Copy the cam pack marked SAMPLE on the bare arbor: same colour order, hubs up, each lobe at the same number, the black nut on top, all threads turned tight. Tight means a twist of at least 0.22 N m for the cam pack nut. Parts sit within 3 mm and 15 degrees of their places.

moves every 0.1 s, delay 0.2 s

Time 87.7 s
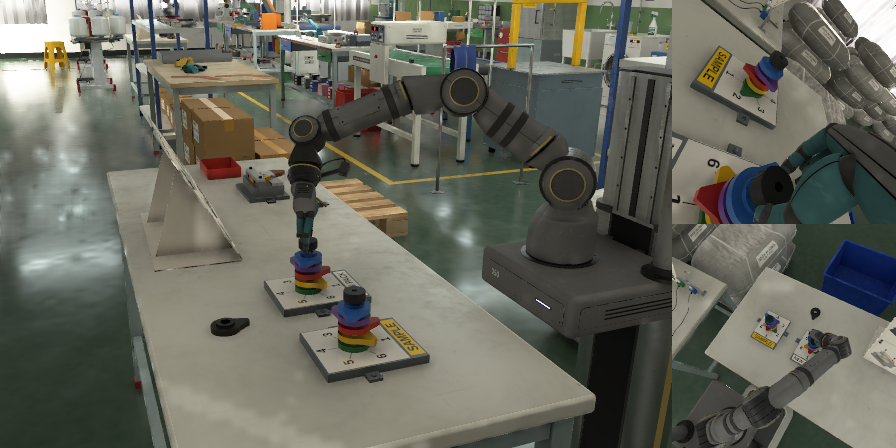C519 R485623560500600500462500408018t512517604i513557605m505538553e564551584

R500500502500570500500
R500501502500566500500
R501501502500560500500
R501501501500555500500
R501501501500552500500
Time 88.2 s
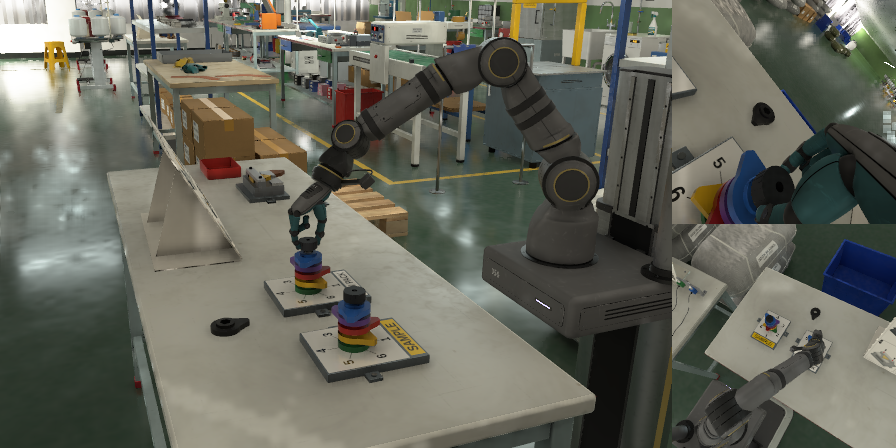C519 R485624561501600499404501473017t511518604i513558605m505538553e577538573

R500501500500551500500t504519496
R500501500501554500500
R500500500502560500500e503531421
R500499500503566500500
R500499500503570500500
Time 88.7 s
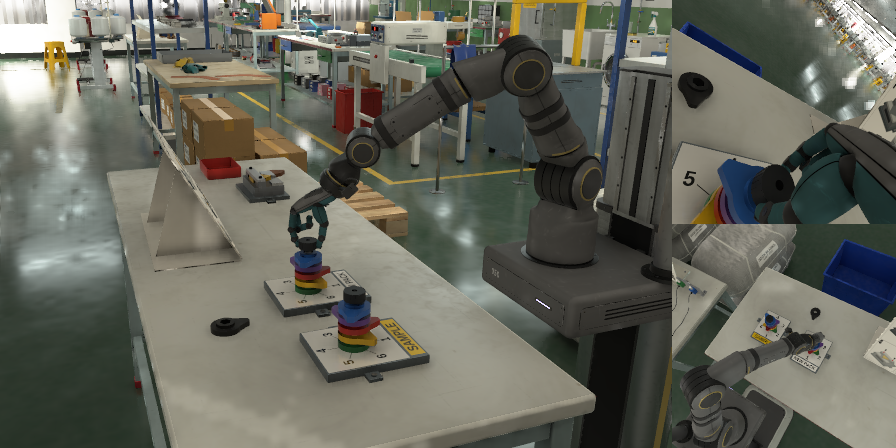C519 R486624561501600497407502537017t513518604i513558605m505538553e580541548

R500499499503572500500
R500499499502572500500
R500500498502572499500
R501500498501571499500
R501500498501567498500
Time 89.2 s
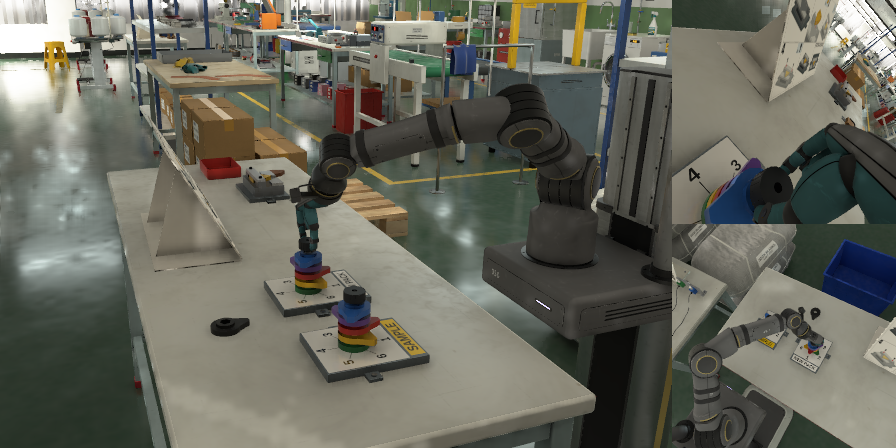C519 R486623561499600498487502599018t511517605i513557605m505538553e572561530

R501500498501558498500t506521494i503482494
R501499499501543498500
R501497499500526498500
R501496500t506519495
hold
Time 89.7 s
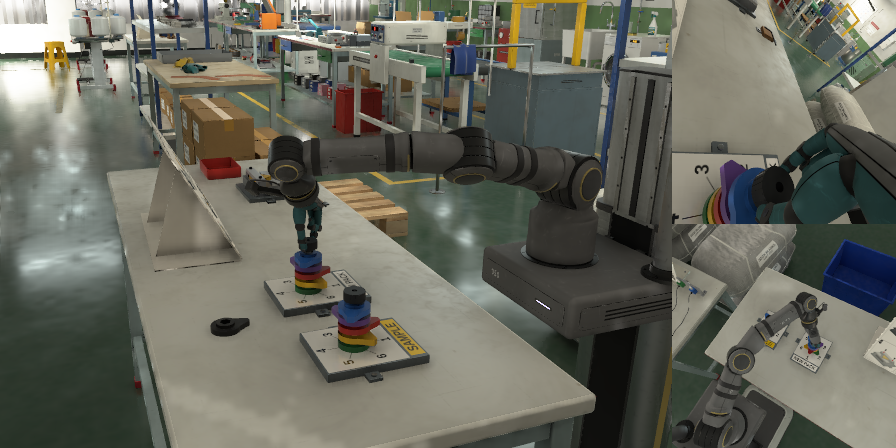C519 R486623561499600500549501587017t511518604i513558605m505538553e554578543

hold
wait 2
R500497500t502510498i501490497
R499498499501497500500t499500500i500499500
R499498499501488500500t500499500i500501500
R500499499501476500500t500498500i500501500
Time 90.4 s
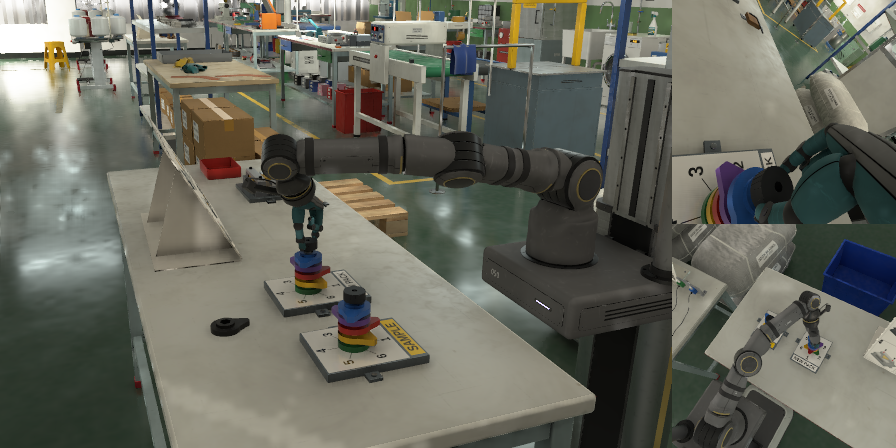C519 R486623561499600499552501585018t512517605i513559605m505538553e553579545

R500500499500460500500t501498500i501501500
R501500499500446500500t500497500i500502500
R501500499501436500500t500493500i500507500m500499504
R502500500501431500500t500495500i500507500m500500505e553451477
R502500500502429500500t501497500i500505500m500500505
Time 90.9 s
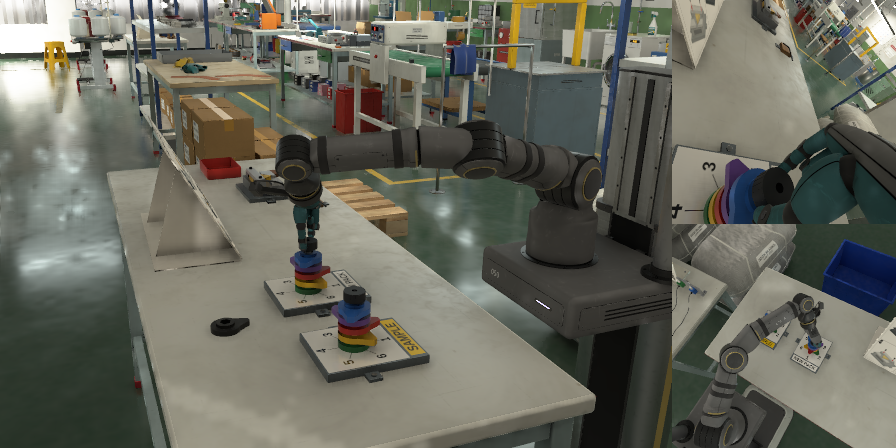C519 R485623561499600498504502600025t512513605i513564606m505537554e566566532

R502500500502428500500i500501500m500500505
R501501500501429500500m500499504
R501502500501430500500m500499503
R500501500500434500500m500500502
R500499499500439501500
